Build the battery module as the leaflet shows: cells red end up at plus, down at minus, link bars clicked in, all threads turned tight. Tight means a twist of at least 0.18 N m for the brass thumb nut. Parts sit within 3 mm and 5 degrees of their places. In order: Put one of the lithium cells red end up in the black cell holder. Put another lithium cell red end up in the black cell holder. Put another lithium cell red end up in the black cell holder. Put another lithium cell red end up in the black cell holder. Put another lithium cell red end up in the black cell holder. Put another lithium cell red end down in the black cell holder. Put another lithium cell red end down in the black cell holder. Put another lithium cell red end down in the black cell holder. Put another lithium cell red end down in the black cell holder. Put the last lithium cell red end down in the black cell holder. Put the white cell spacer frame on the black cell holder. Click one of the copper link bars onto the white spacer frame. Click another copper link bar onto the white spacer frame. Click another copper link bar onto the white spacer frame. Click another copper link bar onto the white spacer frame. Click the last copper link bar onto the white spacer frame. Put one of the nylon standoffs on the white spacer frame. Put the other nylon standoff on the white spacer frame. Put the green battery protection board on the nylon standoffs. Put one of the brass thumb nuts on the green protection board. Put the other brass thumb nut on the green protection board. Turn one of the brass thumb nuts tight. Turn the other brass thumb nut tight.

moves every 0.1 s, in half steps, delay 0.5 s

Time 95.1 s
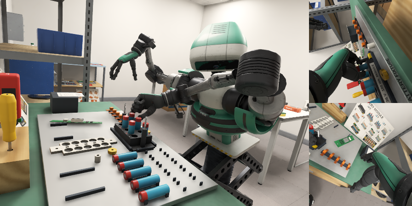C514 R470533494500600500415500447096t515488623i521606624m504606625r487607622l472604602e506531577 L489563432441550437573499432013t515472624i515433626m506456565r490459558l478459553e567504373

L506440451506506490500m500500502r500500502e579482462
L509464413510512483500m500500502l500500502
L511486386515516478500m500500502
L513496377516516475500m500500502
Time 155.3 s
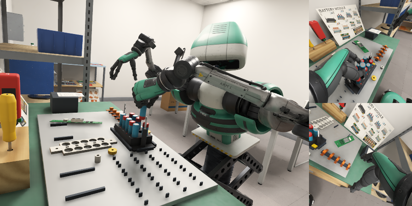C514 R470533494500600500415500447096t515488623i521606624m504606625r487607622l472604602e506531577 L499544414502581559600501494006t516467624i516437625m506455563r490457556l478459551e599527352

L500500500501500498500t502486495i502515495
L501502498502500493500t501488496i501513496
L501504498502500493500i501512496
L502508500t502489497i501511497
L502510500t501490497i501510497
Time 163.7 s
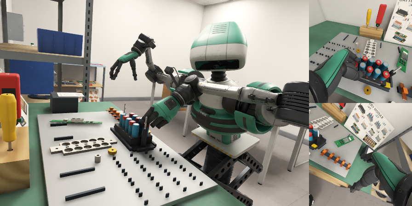C514 R470533494500600500415500447096t515488623i521606624m504606625r487607622l472604602e506531577 L500560413443578525539499592009t515470625i515436626m506455563r490457556l478459551e588518357

Lm500501503r500501504l501501503
Lm500501507r500502506l501502505
L500492502l500500503
L500484502m500500504r500500504l500500503
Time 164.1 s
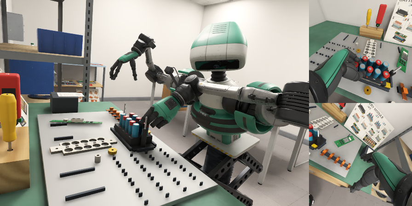C514 R470533494500600500415500447096t515488623i521606624m504606625r487607622l472604602e506531577 L500560413443578525539499592013t514472625i515433626m506455563r490457556l478459551e588518357

L502472500m500500502r500500502
L500460498m500500502r500500502l501500502
L491452496m500500502r500500502
L484452492m500500502r500500502
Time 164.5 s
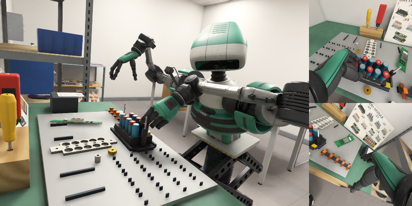C514 R470533494500600500415500447096t515488623i521606624m504606625r487607622l472604602e506531577 L500560414443578525539499592013t514473625i515432626m506457570r490460562l478461556e588518357

L488468493m500499502l500501501
L495488497
hold
hold
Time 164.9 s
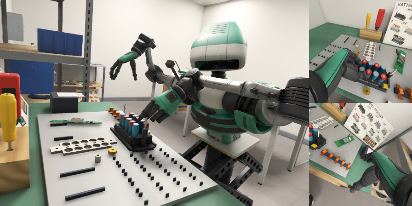C514 R470533494500600500415500447096t515488623i521606624m504606625r487607622l472604602e506531577 L499552413443578525539499592013t514473625i515432626m506457572r490459565l478460559e589515357

L493490496501494496500t501502500i500500499e492484508
L481484490502486491500t501507500i500494500
L465494484501476487500t501512500i500488500
L453510479502468483500t500516500i500483500
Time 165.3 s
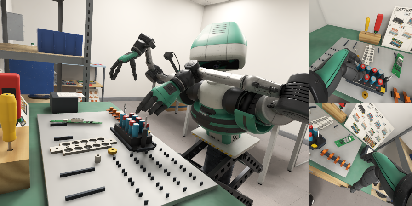C514 R470533494500600500415500447096t515488623i521606624m504606625r487607622l472604602e506531577 L497548412443579525539499592013t514473625i515433626m506456574r490460566l478461560e588514358

L446520474501462481500t500518500i500482500
L446522474501462481500t500519500i500482500
L448522474501462481500e433496546
L448522474501462481500e435496551
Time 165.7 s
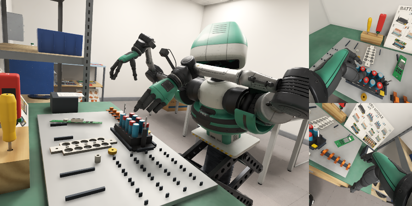C514 R470533494500600500415500447096t515488623i521606624m504606625r487607622l472604602e506531577 L493546410446582520529496595022t515479625i515427626m506456574r490460566l478461560e583511361

L446522474501462481500
L444520473502462483500
L444522473500462484500
L446522472500464482500
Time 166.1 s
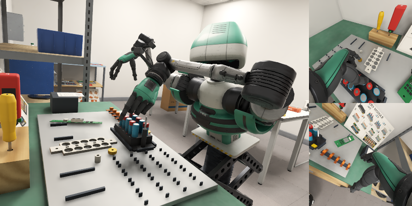C514 R470533494500600500415500447096t515488623i521606624m504606625r487607622l472604602e505531576 L482551404455589507501493600055t515500625i515405626m506456574r490460566l478461560e568510370

L451522475500466484500
L455522478500470485500
L464524480501474489500
L469526483500480492500
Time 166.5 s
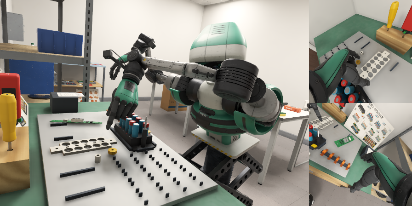C514 R470533494500600500415500447096t515488623i521606624m504606625r487607622l472604602e505531576 L470556398467594496471494596058t515503625i515404626m506456574r490460566l478461560e553512383

L483530488499486494500
L495530495
L499524496
L499514496
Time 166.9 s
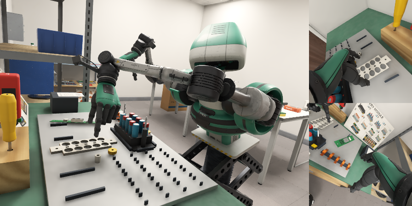C514 R470533494500600500415500447096t515488623i521606624m504606625r487607622l472604602e505531576 L461561393480598491450498586058t515503625i515404626m506456574r490460566l478461560e540519402

L500508498
hold
hold
hold
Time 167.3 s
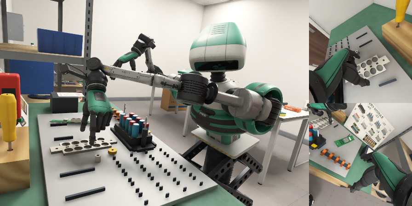C514 R470533494500600500415500447096t515488623i521606624m504606625r487607622l472604602e505531576 L459567392484598489444500583058t515503625i515404626m506456574r490460566l478461560e537525411

L499504502
L497512503498500500500
L499518502
L500518502
L500514500
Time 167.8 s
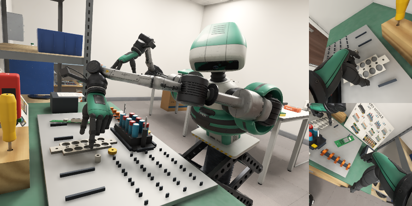C514 R470533494500600500415500447096t515488623i521606624m504606625r487607622l472604602e505531576 L458568391483598489444500583058t515503625i515404626m506456574r490460566l478461560e537526411

L500510500
hold
hold
hold
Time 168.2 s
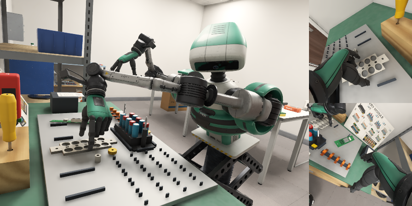C514 R470533494501600500415500447096t515488623i521606624m504606625r487607622l472604602e505531576 L458571392483598488444500583058t515503625i515404626m506456574r490460566l478461560e537528411

L500502500
L500504500
hold
Lt500495501i500505501
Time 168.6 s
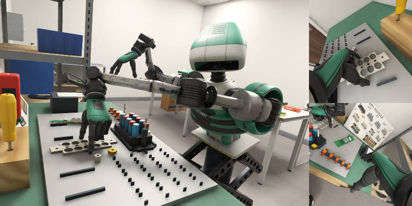C514 R470533494500600500415500447096t515488623i521606624m504606625r487607622l472604602e505531576 L458573392483598488444500583058t515503625i516404626m506456574r490460566l478461560e536528411

Lt500487501i500513501m500500497r500500497l501499498
Lt500479501i500520501
Lt500480501i500520501m500500497r500500497l501499497
Lt500485499i501515499m500500497r500500497
L500506500t500490500i501511500m500500497l501500498
L500502500500502500500t500490499m500500497r500500497l500500498
L500496500t499488499i500512499m500500497l500500498
L500476500m500500497r500499497l500500498
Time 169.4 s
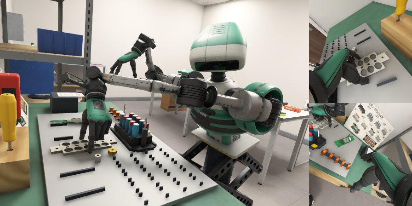C514 R470533494500600500415500447096t515488623i521606624m504606625r487607622l472604602e505531576 L458572392483598488444500583044t516493626i515412627m506456572r490459564l479460558e536528411

L500452500t500487499i500513499m500500497l500499498
L502434500t501484499i501514499m500500497r500499497l500499498
L502428500
L502436501498504500500i501515499m500499498r500499498l500499498
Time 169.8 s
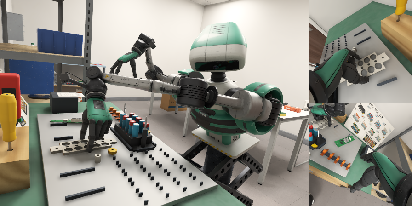C514 R470533494500600500415500447096t515488623i521606624m504606625r487607622l472604602e505532576 L458572392483598488445500584044t516493625i516413626m506456568r490460561l479460555e537528410

L506454507498510500500
L512466507500514500500
L514470507500514500500
L514468507500516500500e519466462
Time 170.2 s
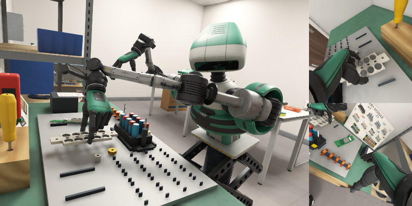C514 R470533494500600500415500447096t515488623i521606624m504606625r487607622l472604602e505531576 L458562392483598488445500584043t515493625i515413626m506456564r490459558l478459553e537523415

L515472511500520498500
L525476516500532500500
L534484522502544500500e551458423
L539486525502552500500e558458426
